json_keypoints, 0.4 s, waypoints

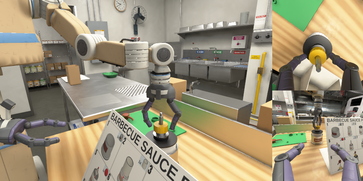R 337 152 203, 47 86 -20, 88 -48 0, 75, tips 0 -46 146, 0 45 146. L 488 436 171, 0 0 -100, 88 47 0, 61, tips 0 39 146, 0 -39 147. Camera 806 59 436, -73 63 -28, 66 75 -5
{"right": {"points": [280.9, 49.0, 227.1, 295.6, 174.8, 202.6, 378.7, 129.5, 202.8], "thumb": [0.0, -46.0, 146.2], "index": [0.0, 45.2, 146.4]}, "left": {"points": [488.2, 435.9, 290.7, 524.2, 455.3, 170.8, 452.8, 416.8, 170.6], "thumb": [0.0, 39.0, 146.0], "index": [0.0, -38.7, 146.5]}}

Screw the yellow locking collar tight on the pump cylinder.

{"right": {"points": [280.9, 49.2, 227.2, 295.5, 175.1, 202.7, 378.7, 129.8, 202.9], "thumb": [0.0, -46.5, 146.2], "index": [0.0, 45.2, 146.1]}, "left": {"points": [488.4, 435.6, 290.8, 518.7, 452.0, 170.9, 458.4, 419.9, 170.7], "thumb": [0.0, 31.8, 146.1], "index": [0.0, -31.7, 146.6]}}
